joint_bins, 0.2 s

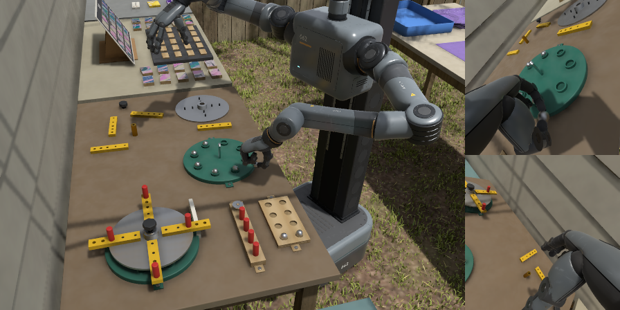R joints 59 86 -28 122 81 -87 50, 549 -264 339, 0 0 -100, 100 0 0, 96, tips 17 -13 122, 29 106 123, 6 107 125, -18 107 121. L joints 41 74 -54 129 73 -48 3, 487 122 45, -1 1 -100, -50 87 1, 5, tips 16 -30 107, 25 -60 109, 6 -45 64, -13 -42 57. Torso joints 563. Base. Camera 1182 962 871, -48 -66 -58, -81 59 0

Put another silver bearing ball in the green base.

128 128 128 128 128 128 128 255 128 128 128 128 128 128 128 128 128 128 128 128 135 105 119 127 112 118 138 0 128 128 128 128 128 128 128 128 128 128 128 128 128 128 128 128
